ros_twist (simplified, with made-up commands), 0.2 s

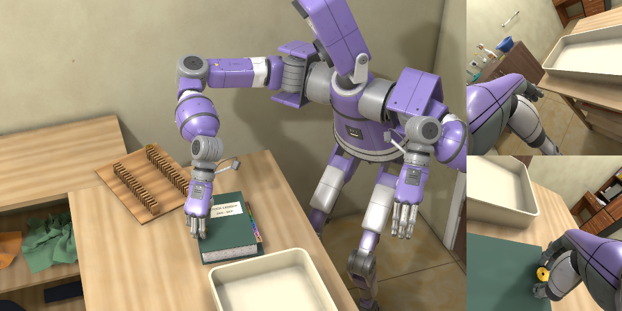R 599 -181 68, 0 0 -100, 96 27 0, 32, tips 15 23 124, 24 70 126, 6 71 126, -10 40 65. L 421 299 204, 0 0 -100, -97 -25 0, 96, tips 15 12 123, 21 -106 124, 4 -106 125, -13 -107 122. Base. Camera 1642 659 1378, -64 -45 -62, -55 83 -4

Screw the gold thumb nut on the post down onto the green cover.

right_twist: {linear: {x: -0.001, y: -0.002, z: 0.000}, angular: {x: -0.01, y: 0.00, z: 1.45}}
right_gripper: {position: 0.032}
right_thumb: {thumb_x: 0.000, thumb_y: 0.000, thumb_z: 0.000}
right_index: {index_x: 0.000, index_y: 0.000, index_z: 0.000}
right_middle: {middle_x: 0.000, middle_y: 0.000, middle_z: 0.000}
right_ring: {ring_x: 0.000, ring_y: -0.001, ring_z: 0.005}
left_twist: {linear: {x: 0.000, y: 0.000, z: 0.000}, angular: {x: 0.00, y: 0.00, z: 0.00}}
left_gripper: {position: 0.096}
left_thumb: {thumb_x: 0.000, thumb_y: 0.000, thumb_z: 0.000}
left_index: {index_x: 0.000, index_y: 0.000, index_z: 0.000}
left_middle: {middle_x: 0.000, middle_y: 0.000, middle_z: 0.000}
left_ring: {ring_x: 0.000, ring_y: 0.000, ring_z: 0.000}
cmd_vel: {linear: {x: 0.000, y: 0.000}, angular: {z: 0.00}}
